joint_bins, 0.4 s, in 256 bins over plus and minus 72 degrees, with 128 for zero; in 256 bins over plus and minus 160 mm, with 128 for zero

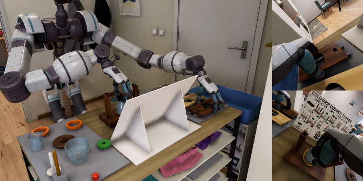R joints 90 28 -72 117 32 -95 76, 678 41 123, 3 3 -100, 100 1 3, 68, tips 21 14 153, 30 102 155, 5 101 154. L joints 76 36 -31 64 43 -64 7, 947 433 32, 0 0 -100, -100 0 0, 90, tips 22 -5 154, 33 -115 155, 9 -115 155. Torso joints 447. Base. Camera 1548 -568 588, -72 58 -38, 64 77 -3

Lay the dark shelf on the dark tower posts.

129 128 129 129 130 126 128 145 128 127 128 128 128 128 129 129 128 129 129 126 129 129 127 129 161 128 128 128 128 129 128 128 129 127 129 128 128 128
